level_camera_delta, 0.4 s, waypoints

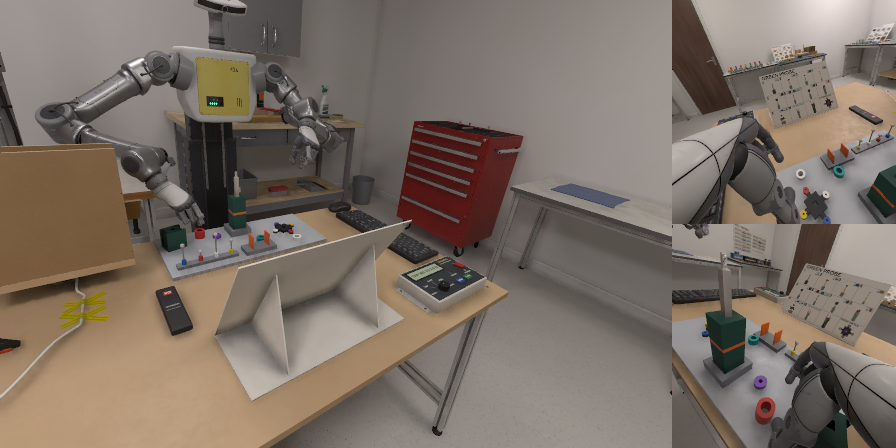R -419 479 972, 19 94 29, 84 0 -55, 33, tips 14 17 124, 16 84 125, 7 47 80, -11 43 71. L -111 312 1153, -33 91 -24, -60 0 80, 23, tips 15 -23 122, 17 -78 124, 7 -47 80, -11 -43 71. Base. Camera 557, 4 42 91, 100 -10 0

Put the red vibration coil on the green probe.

R510532514500500500493t501503498i500492499m500500500r500500500 L500500500t500499500i500501500m500500500r500500500
